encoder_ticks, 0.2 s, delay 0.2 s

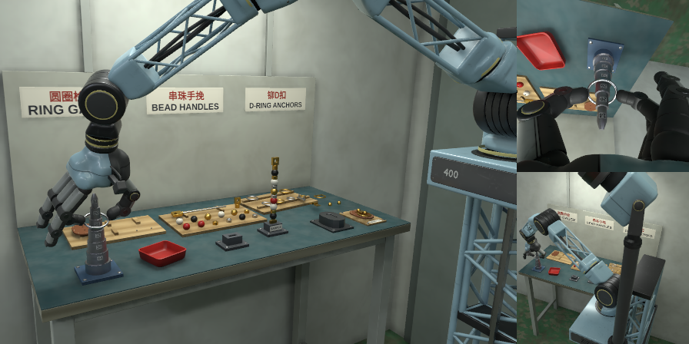R joints 10 57 -20 73 -1 42 -29, 846 -387 943, 6 -33 -94, 98 18 0, 44, tips 0 -36 159, 30 95 176, 0 32 160, -30 95 176. Torso joints 561. Base. Camera 974 553 1257, -47 -86 -22, -88 48 3
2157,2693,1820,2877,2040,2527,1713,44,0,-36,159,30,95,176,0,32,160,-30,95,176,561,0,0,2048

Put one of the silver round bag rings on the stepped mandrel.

2165,2714,1830,2877,2046,2506,1714,29,0,-32,157,30,95,176,0,26,158,-30,95,176,562,0,0,2048
